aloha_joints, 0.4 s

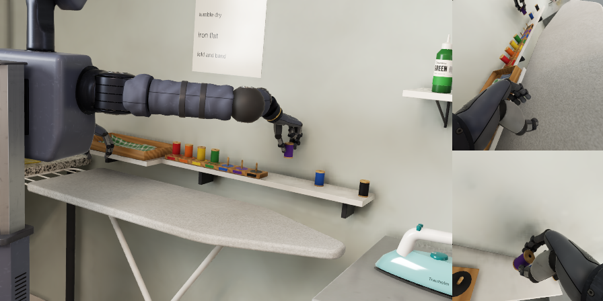R joints 87 74 -89 90 -135 56 -118, 620 -542 1088, 22 -14 -96, 82 -51 27, 25, tips 15 26 125, 23 66 125, 6 66 126, -10 42 56, -22 42 51. L joints 53 52 -61 109 77 -54 -12, 508 133 982, 5 -7 -100, -49 87 -9, 45, tips 15 -17 124, 21 -77 125, 4 -76 126, -13 -78 122, -28 -79 109. Torso joints 766. Base. Camera -1102 -988 1403, 92 35 -19, 37 -93 7
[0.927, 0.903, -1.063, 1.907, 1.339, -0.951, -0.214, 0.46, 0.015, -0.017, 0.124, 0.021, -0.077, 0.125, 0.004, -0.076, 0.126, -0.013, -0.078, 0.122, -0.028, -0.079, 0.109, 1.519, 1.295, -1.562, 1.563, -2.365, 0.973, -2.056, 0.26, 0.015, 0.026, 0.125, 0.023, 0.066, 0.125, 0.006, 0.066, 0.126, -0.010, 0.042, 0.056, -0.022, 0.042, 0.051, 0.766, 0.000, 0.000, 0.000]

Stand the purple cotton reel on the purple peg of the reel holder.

[0.926, 0.903, -1.063, 1.906, 1.339, -0.950, -0.214, 0.47, 0.015, -0.017, 0.124, 0.021, -0.076, 0.125, 0.004, -0.076, 0.126, -0.013, -0.078, 0.122, -0.028, -0.079, 0.109, 1.532, 1.243, -1.556, 1.681, -2.354, 1.077, -2.007, 0.10, 0.016, 0.037, 0.122, 0.023, 0.061, 0.124, 0.006, 0.060, 0.124, -0.011, 0.042, 0.056, -0.022, 0.042, 0.050, 0.767, 0.000, 0.000, 0.000]
